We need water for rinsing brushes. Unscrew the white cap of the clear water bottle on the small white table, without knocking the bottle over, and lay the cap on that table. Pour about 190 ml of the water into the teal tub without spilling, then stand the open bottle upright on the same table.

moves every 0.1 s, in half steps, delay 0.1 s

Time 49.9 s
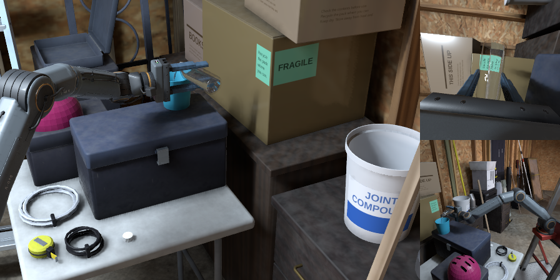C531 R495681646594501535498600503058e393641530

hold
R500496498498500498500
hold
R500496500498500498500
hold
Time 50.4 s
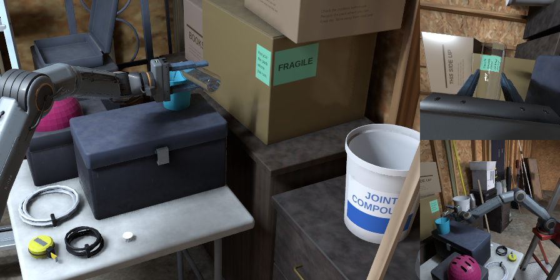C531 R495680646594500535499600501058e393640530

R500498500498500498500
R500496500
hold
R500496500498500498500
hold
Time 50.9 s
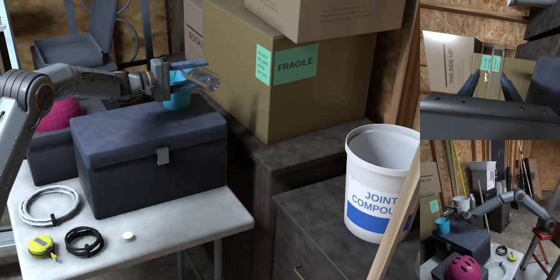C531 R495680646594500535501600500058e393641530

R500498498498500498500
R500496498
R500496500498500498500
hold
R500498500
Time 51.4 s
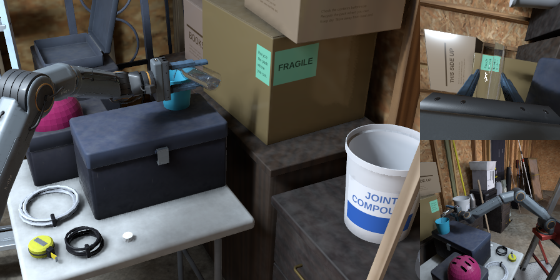C531 R495679646594499535502600498058e393641530

R500496500498500498500
R500496500
hold
R500496498498500498500
hold
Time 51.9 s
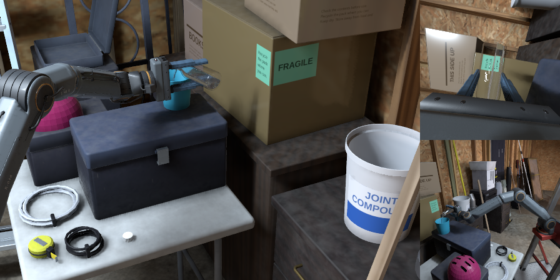C531 R495678646594498535503600496058e393640530

R500496500
R500498500498500498500
R500498500
R500498500
hold
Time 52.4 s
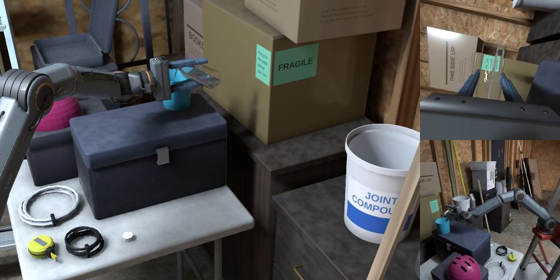C531 R495678646594498535504600495058e393640530

R500498500498500498500
R500498500
hold
hold
R500504500504500504500
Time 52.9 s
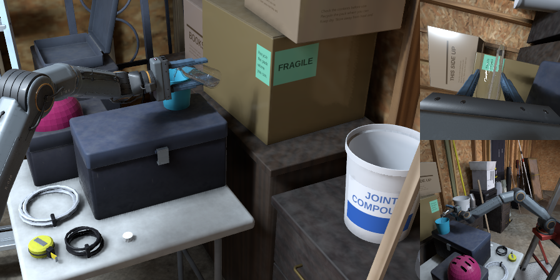C531 R495678646594497535505600494058e393640530

R500512500511500509500
R498522500519500516500
R498526500528500524500
R500518500535500529500
R500508500537498533500
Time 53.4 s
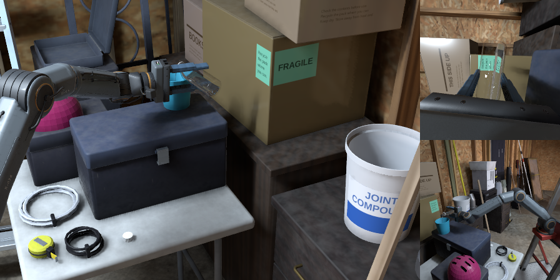C531 R495683646593506535488598515058e392640530

R498504500539498535500
R498504500539500537500
R496504500539500537500
R494504498541500535500
R488504495541500535500
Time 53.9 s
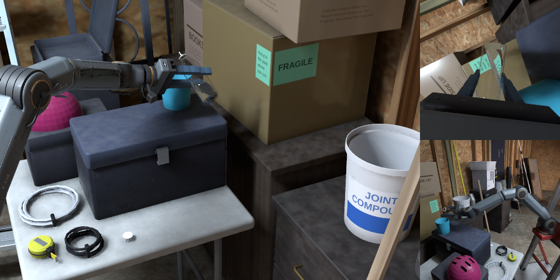C531 R494684646588522541458576550058e392635525

R481502490539500535500
R474500482539498535500
R468502479541498535500
R466500475541500535500
R464502475539500535500
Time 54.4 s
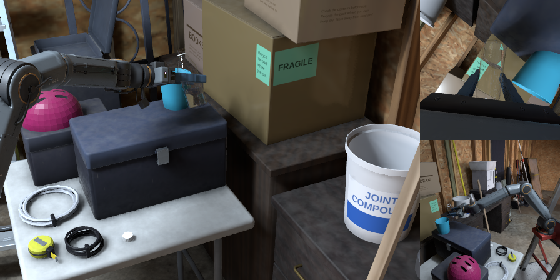C531 R487685642579531553439534572058e390626514

R466500477535500531500
R472500482528500528500
R481500488522500520500
R489500491513500513500
R496500494506500505500
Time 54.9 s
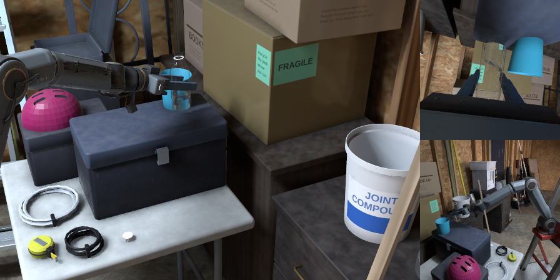C531 R480685637572534561435501576058e387620506

R498500498
hold
hold
hold
hold
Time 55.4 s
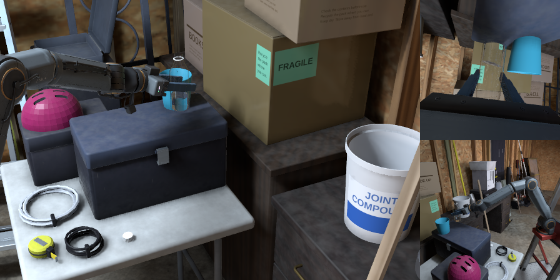C531 R480685637571534561435500576058e387620506

hold
hold
hold
hold
hold
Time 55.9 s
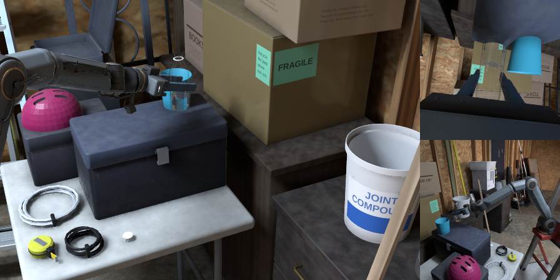C531 R480685637571534561435500576058e387620506

hold
hold
hold
hold
hold
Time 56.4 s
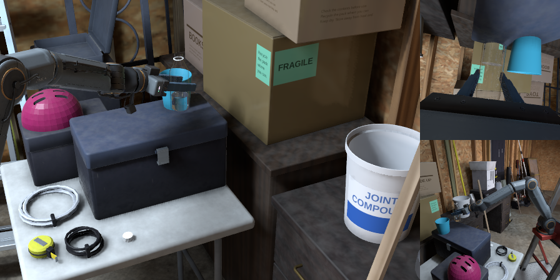C531 R480685637571534561435500576058e387620506

hold
hold
R497500490
R494502480
R491504465500498500500
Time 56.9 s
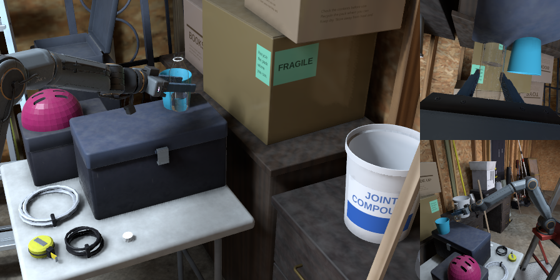C531 R479685635571534561435500576058e386619504

R486508451
R483508435500498500500
R478512424500498500500
R477516410500496500500
R474518402
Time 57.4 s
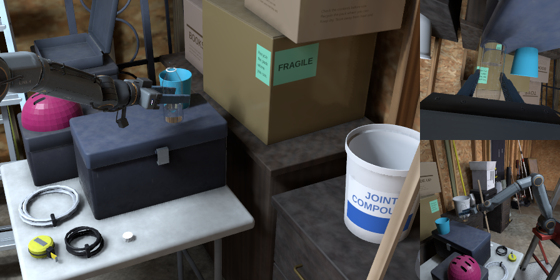C531 R474689617570534563433500574058e381612491

R472518398500496502500
R472518398
R476526406498496500500
R477536420
R482550433500496500500
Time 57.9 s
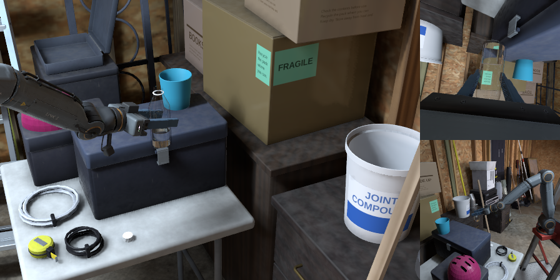C531 R466695591567534566430500571058e374607473

R486562447500496500500
R493578464500496500500
R494588480500496500500
R497600490500494500500
R498606498498494500500
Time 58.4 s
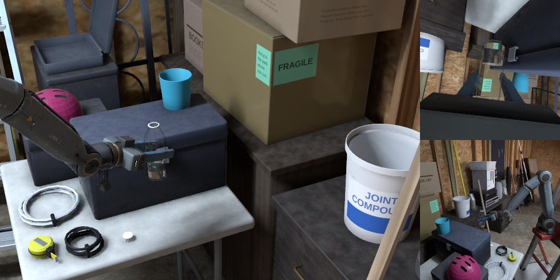C531 R464717582564534569427500568058e381609481

R500610502498494500500
R500608500500494500500
R500604500
R498596500500496500500
R498584500500496500500
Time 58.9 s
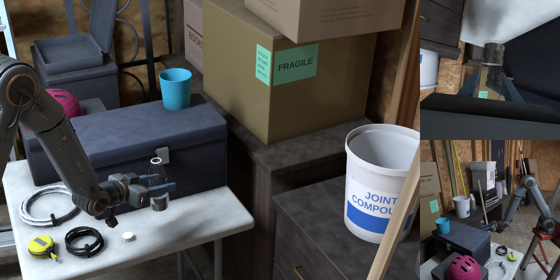C531 R463746582560534572423500564058e399622503

R500572500500496500500
R500558500
R500544498
R500530500
R500518500
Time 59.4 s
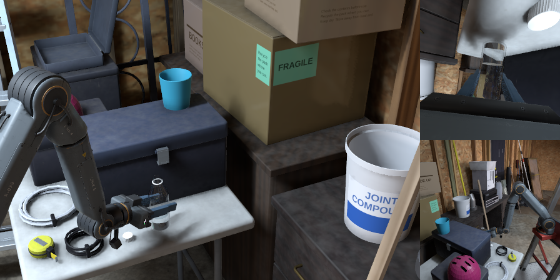C531 R463760582559534573422500563058e408633513

R500510500
R500506500500500500528
hold
hold
R500500500
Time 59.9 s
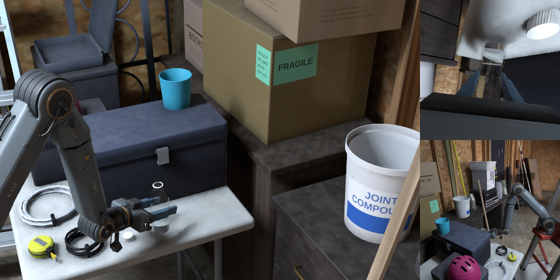C531 R463762582559534573422500563081e409634514

hold
hold
hold
hold
R496496494498500502500
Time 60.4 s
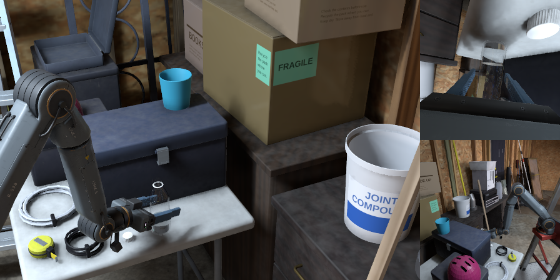C531 R463762582559534573422500563086e409634514

R491490491494500504500
R487482483491500507500
R480476476487498509503
R473468466485498513500
R471464462481500516500
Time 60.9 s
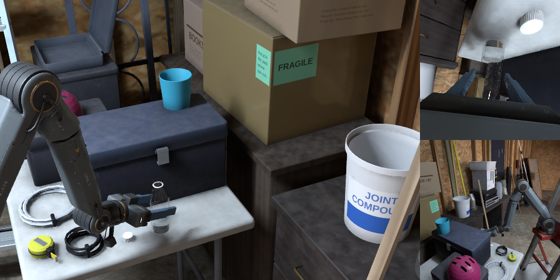C531 R459757577556545570422500562086e401623504

R467462459479500516500
R464462457479500516500
R462460455479500518500
R460460453479500518500
R464462457479500516500
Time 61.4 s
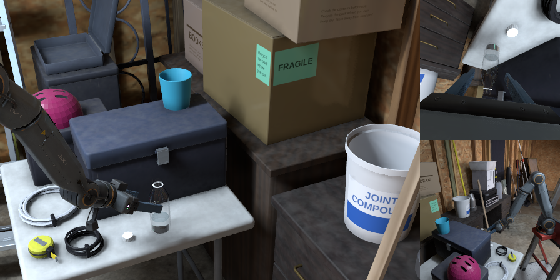C531 R449746564548565559422500562089e382609480

R471468462483498513500
R480476474487498511500
R487486483491500507500
R494494495
hold
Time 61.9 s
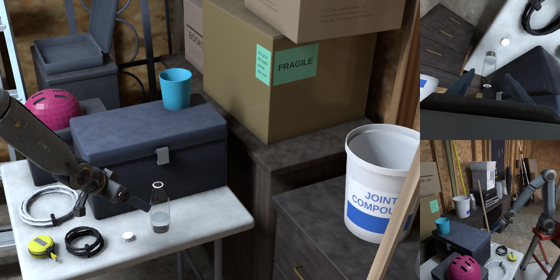C531 R444741558542574552422500562089e373606468

hold
hold
hold
hold
hold
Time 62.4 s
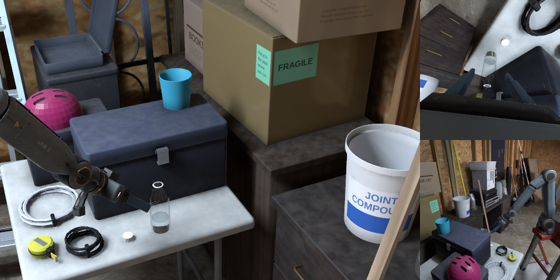C531 R444741558542574552422500562089e373606469

hold
hold
hold
hold
hold
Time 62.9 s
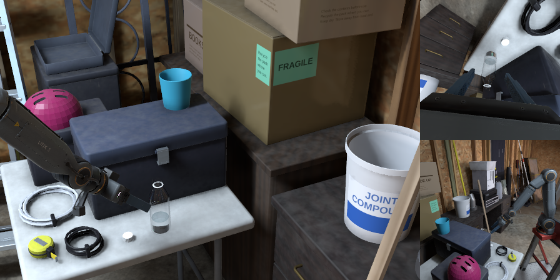C531 R444741558542574552422500562089e373606469

hold
hold
hold
hold
hold
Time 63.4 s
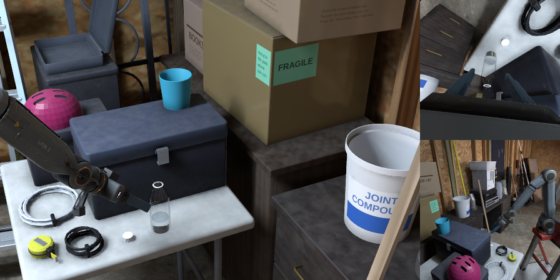C531 R444741558542574552422500562089e373606469

done
